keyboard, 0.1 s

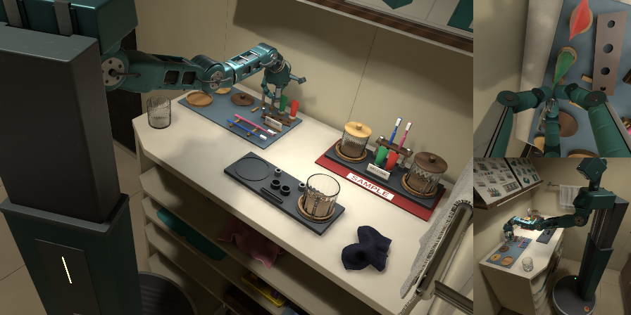R 202 749 1296, 4 96 27, -80 19 -57, 6, tips 0 -10 151, 10 6 151, -11 6 151. Base. Camera 821, 5 63 77, 100 -8 0

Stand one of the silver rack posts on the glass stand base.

> r10
